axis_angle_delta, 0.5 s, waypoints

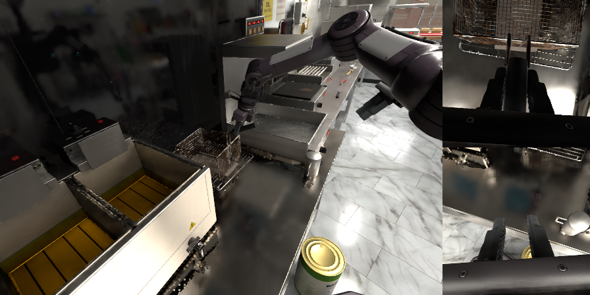R 374 96 408, 22 63 -75, 93 -37 -3, 26. L 642 440 258, 21 23 -95, 75 -67 0, 24. Camera -156 626 720, 83 -11 -55, -18 -98 -7

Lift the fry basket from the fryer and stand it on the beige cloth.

right position: 0.0 0.1 0.0
left position: -0.9 -1.0 -1.6; rotation: -0.59 0.81 0.03 0.7; gripper: 0.2
